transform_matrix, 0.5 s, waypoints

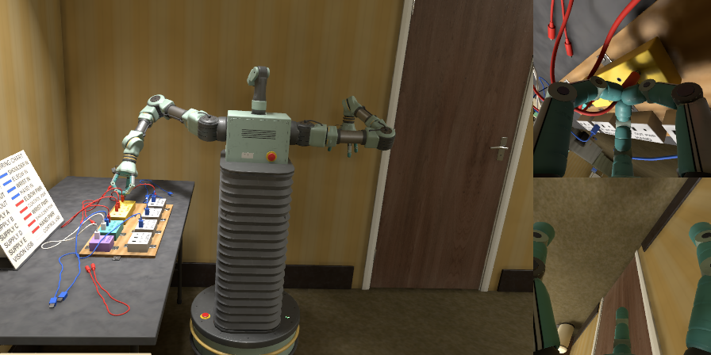R 232 -475 273, 0 0 -100, 100 0 0, 142, tips 0 -82 147, 71 41 147, -71 41 147. L -42 581 84, -50 10 -86, 85 -12 -51, 1, tips 0 8 131, 8 -2 135, -8 -3 134. Base. Camera -1876 146 719, 96 -10 -27, -9 -99 7
right matrix: -0.001 1.000 -0.004 0.232 1.000 0.001 0.001 -0.475 0.001 -0.004 -1.000 0.273; gripper: 0.142; thumb: 0.000 -0.082 0.147; index: 0.071 0.041 0.147; middle: -0.071 0.041 0.147
left matrix: 0.157 0.852 -0.500 -0.042 0.987 -0.121 0.103 0.581 0.027 -0.510 -0.860 0.084; gripper: 0.001; thumb: 0.000 0.008 0.131; index: 0.008 -0.002 0.135; middle: -0.008 -0.003 0.134
base: 0.000 0.000 0.000

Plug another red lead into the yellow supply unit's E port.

right matrix: -0.001 1.000 -0.003 0.231 1.000 0.001 -0.001 -0.474 -0.001 -0.003 -1.000 0.273
left matrix: 0.151 0.989 0.001 -0.040 0.989 -0.151 0.000 0.581 0.000 0.001 -1.000 0.080; gripper: 0.000; thumb: 0.000 0.005 0.128; index: -0.007 0.004 0.125; middle: 0.005 0.003 0.125
